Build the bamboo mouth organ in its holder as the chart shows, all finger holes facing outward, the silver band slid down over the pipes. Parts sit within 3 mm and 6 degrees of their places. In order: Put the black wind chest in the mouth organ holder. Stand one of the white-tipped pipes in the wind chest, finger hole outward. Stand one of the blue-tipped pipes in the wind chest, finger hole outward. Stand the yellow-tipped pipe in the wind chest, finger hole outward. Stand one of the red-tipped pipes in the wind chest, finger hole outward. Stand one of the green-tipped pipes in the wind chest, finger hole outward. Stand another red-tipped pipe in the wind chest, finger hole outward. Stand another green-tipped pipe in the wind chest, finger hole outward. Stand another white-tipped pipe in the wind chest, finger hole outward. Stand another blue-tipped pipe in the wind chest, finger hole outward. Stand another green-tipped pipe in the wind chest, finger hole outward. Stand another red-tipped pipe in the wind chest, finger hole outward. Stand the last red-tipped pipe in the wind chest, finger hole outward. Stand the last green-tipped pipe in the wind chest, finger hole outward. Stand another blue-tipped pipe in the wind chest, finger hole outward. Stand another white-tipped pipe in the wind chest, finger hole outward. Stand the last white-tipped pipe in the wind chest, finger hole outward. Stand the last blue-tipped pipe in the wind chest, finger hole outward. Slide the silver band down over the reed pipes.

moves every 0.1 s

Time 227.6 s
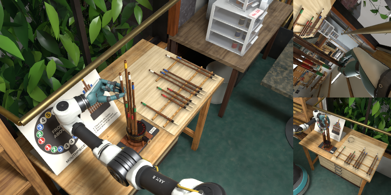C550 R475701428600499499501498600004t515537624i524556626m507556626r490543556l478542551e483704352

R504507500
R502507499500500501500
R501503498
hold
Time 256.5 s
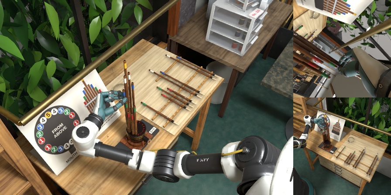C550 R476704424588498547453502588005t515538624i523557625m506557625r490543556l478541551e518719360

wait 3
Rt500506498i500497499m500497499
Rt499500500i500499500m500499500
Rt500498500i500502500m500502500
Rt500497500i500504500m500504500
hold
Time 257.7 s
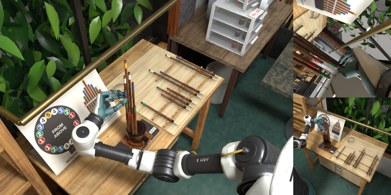C550 R476704424588498547453502588012t514533625i523560625m506561625r490543559l478540552e518719360

Ri500501500r500498506l501499506
hold
Rr500499504l501499504
Rr500500502l500500502
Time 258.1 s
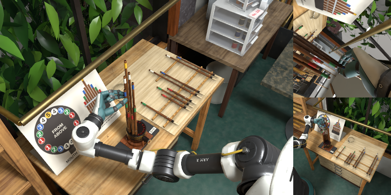C550 R476704424588498547453502588013t514533625i523561625m506561625r490541564l479539558e518719360

hold
Rr500500501
hold
R497498496
R487498491
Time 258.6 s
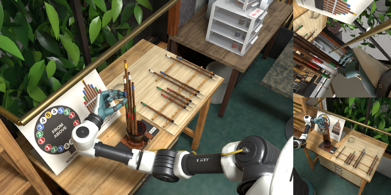C550 R476704424588498547453502588013t514533625i523561625m506561625r490541566l478539559e517719360

R481503485498500500500
R482515480494499498500
R487526475491497497500
R491531468489496497500
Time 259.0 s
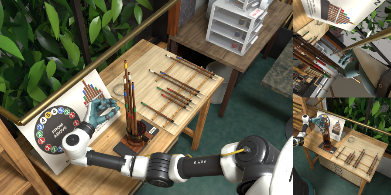C550 R468710416587499549451510587013t514533625i523561625m506561625r490541566l478539559e512716354

R494529467489496497500
R497522476490497497500
R500514488493498498500
R501506495
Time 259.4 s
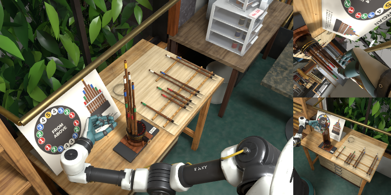C550 R466721406585502553448524582013t514533625i523561625m506561625r490541566l478539559e513718347

hold
hold
hold
B499500504
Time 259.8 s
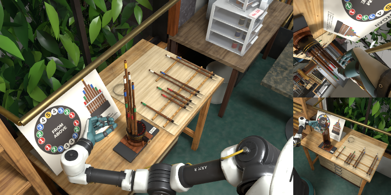C550 R466722406585503553448524582013t514533625i523561625m506561625r490541566l478539559e513719346

B498499513
B497497524
B495496535
B494496544
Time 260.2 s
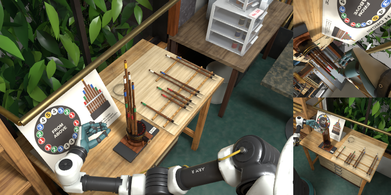C550 R458722398580503560441524577013t514533625i523561625m506561625r490541566l478539559e511719343

R502498499 B493495553
B491494562
B490493569
B490492573
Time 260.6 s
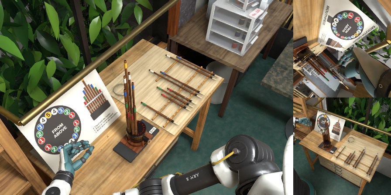C550 R444721377567503574428524565013t514533625i523561625m506561625r490541566l478539559e506719334

B490492577
B489492578
B489491579
B489492578
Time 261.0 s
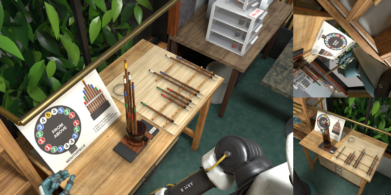C550 R432721348548503588414524546013t514533625i523561625m506561625r490541566l478539559e503719320

B490492575
B490493571
B491493566
B492494560
